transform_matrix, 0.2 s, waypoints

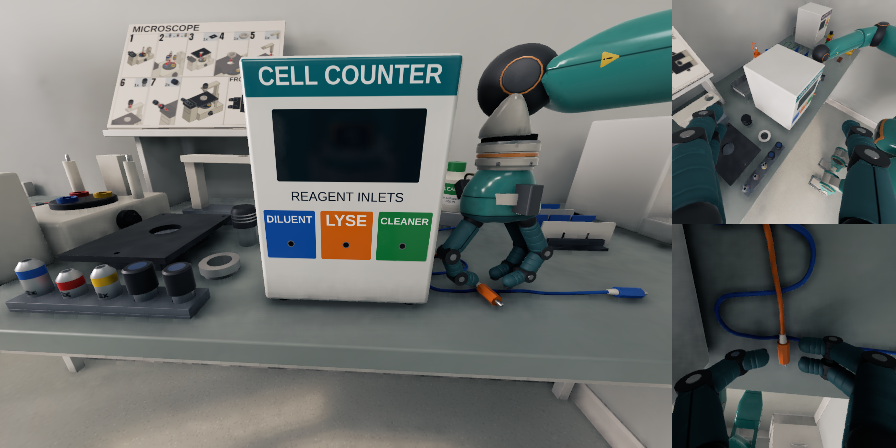R 475 -178 18, -9 -2 -100, 19 -98 0, 28, tips 0 -23 129, 12 22 131, -12 22 131. L 381 260 415, 46 -67 -58, -82 -57 0, 126, tips 0 75 145, 12 -74 147, -12 -74 147. Base. Camera 192 4 198, 94 5 -33, 5 -100 0
right matrix: 0.977 0.195 -0.088 0.475 0.193 -0.981 -0.022 -0.178 -0.090 0.005 -0.996 0.018; gripper: 0.028; thumb: 0.000 -0.023 0.129; index: 0.012 0.022 0.131; middle: -0.012 0.022 0.131
left matrix: 0.329 -0.824 0.462 0.381 -0.480 -0.567 -0.670 0.260 0.813 -0.001 -0.582 0.415; gripper: 0.126; thumb: 0.000 0.075 0.145; index: 0.012 -0.074 0.147; middle: -0.012 -0.074 0.147
base: 0.000 0.000 0.000

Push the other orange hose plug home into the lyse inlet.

right matrix: 0.976 0.198 -0.087 0.474 0.197 -0.980 -0.022 -0.178 -0.090 0.004 -0.996 0.008; thumb: 0.000 -0.024 0.129; index: 0.012 0.021 0.131
left matrix: 0.334 -0.821 0.464 0.381 -0.480 -0.571 -0.665 0.260 0.811 -0.001 -0.585 0.415
base: 0.000 0.001 0.000
